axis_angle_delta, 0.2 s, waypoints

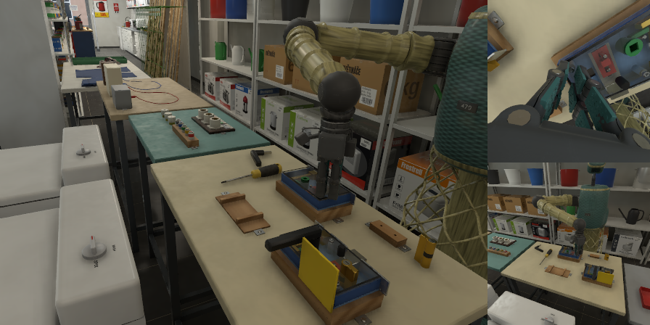R 740 66 81, -1 2 -100, -72 -69 -1, 13. Camera 1216 625 452, -38 -83 -40, -91 41 2

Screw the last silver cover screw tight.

position: -0.3 -0.6 0.1; rotation: 0.00 0.00 1.00 26.0
